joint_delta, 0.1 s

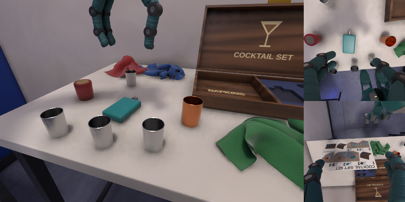R joints 11 146 13 79 -34 109 98, 310 -393 476, 0 0 -100, 0 100 0, 126, tips 0 -75 146, 12 74 147, -12 74 147. L joints 100 59 -77 96 -78 90 -40, 475 165 176, 0 0 -100, -15 -99 0, 79, tips 0 48 145, 12 -47 147, -12 -47 147. Torso joints 483. Base. Head 17 29. Camera 195 27 206, 84 26 -48, 30 -96 0

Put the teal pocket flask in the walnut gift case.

L455521489520467464477501t500501500i500499500m500499500 B500500500 E499500
